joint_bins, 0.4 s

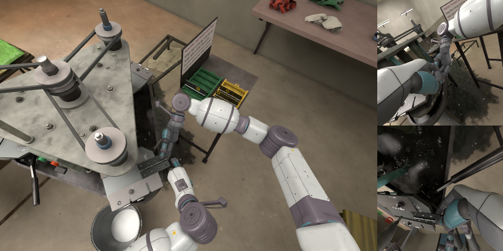R joints 75 59 -34 85 120 -96 90, 687 -333 718, -29 96 3, -1 2 -100, 0, tips 21 50 153, 31 67 154, 6 68 154. L joints 109 7 -86 120 25 -91 75, 574 -280 732, 18 -10 -98, -85 49 -21, 0, tips 45 -96 117, 40 -137 149, 7 -50 80. Torso joints 209. Base. Camera 512 -158 1461, 18 -44 -88, -85 -52 8

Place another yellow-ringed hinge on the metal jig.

128 128 128 128 128 128 128 0 127 121 129 129 133 130 128 131 129 126 127 127 122 126 134 126 0 128 128 128 128 128 128 128 128 128 128 128 128 128
